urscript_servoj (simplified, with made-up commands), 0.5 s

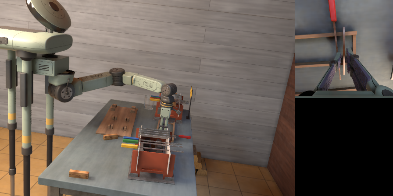R joints -51 100 93 83 79 89 -27, 801 97 47, 0 0 -100, -8 -100 0, 14. Torso joints 612. Base. Camera 815 -1494 659, -8 96 -26, 99 11 11
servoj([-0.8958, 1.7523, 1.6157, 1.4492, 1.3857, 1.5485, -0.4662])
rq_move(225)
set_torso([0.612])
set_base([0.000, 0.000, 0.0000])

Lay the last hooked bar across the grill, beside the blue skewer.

servoj([-0.8962, 1.7547, 1.6141, 1.4497, 1.3841, 1.5495, -0.4662])
rq_move(255)
